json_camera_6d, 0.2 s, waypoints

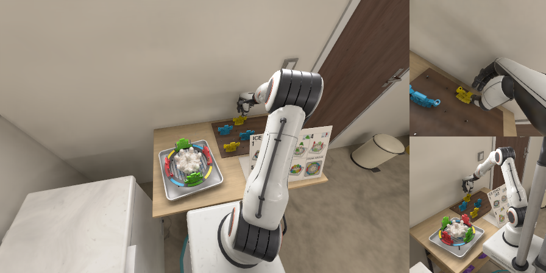R 249 -160 1023, -2 59 81, -18 -80 57, 21, tips 21 46 176, 34 88 178, 9 88 178, -14 58 94, -31 56 85. Base. Camera 1635, 0 -63 -77
{"arm": {"position": [0.249, -0.160, 1.023], "rotation": [-0.983, 0.137, -0.123, -0.183, -0.798, 0.575], "gripper": 0.021, "thumb": [0.021, 0.046, 0.176], "index": [0.034, 0.088, 0.178], "middle": [0.009, 0.088, 0.178], "ring": [-0.014, 0.058, 0.094], "little": [-0.031, 0.056, 0.085]}, "base": [0.000, 0.000, 0.000]}

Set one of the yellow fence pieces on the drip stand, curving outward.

{"arm": {"position": [0.248, -0.153, 1.032], "rotation": [-0.983, 0.137, -0.123, -0.182, -0.797, 0.575], "gripper": 0.013, "thumb": [0.021, 0.050, 0.176], "index": [0.034, 0.083, 0.178], "middle": [0.009, 0.084, 0.178], "ring": [-0.014, 0.058, 0.094], "little": [-0.030, 0.056, 0.085]}, "base": [0.000, 0.000, 0.000]}
